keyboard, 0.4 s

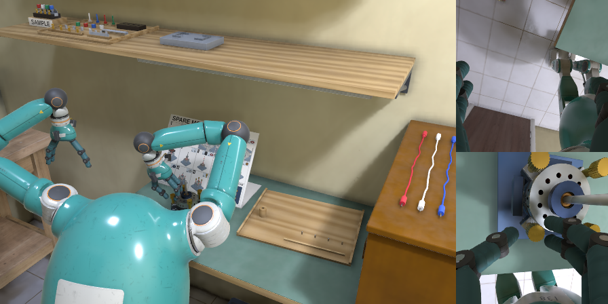R -205 835 1270, 30 95 11, 90 -24 -36, 27, tips 0 -23 146, 12 21 146, -12 21 147. L -565 720 1312, 0 100 0, 98 0 -22, 126, tips 0 75 145, 12 -74 147, -12 -74 147. Camera 1815, 0 46 89, 100 0 0

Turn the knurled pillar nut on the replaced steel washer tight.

R> r1 s3 k15 q49 l6 x6 thumb 0 5 0 index 0 -4 1 middle 0 -4 0
